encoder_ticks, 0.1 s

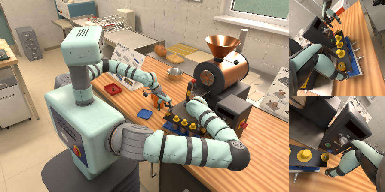R joints 61 70 -62 118 77 -97 120, 486 -262 163, 0 7 -100, 91 -42 -3, 36, tips 13 6 105, 13 73 105, 6 36 59. L joints 80 42 -78 100 93 -51 28, 459 -23 161, -4 -5 -100, -46 89 -3, 37, tips 13 -6 105, 13 -74 106, 5 -36 60. Torso joints 346. Base. Camera -247 -559 870, 58 58 -57, 70 -71 -1
2747,2844,1338,3387,2926,950,3416,36,13,6,105,13,73,105,6,36,59,2961,2523,1165,3182,3101,1465,2372,37,13,-6,105,13,-74,106,5,-36,60,346,0,0,2048

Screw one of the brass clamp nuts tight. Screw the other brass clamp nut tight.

2688,2928,1394,3414,2908,1148,3173,39,13,4,104,13,75,105,5,36,61,2976,2547,1147,3264,2954,1433,2688,41,13,-2,105,13,-75,106,5,-37,62,346,0,0,2048
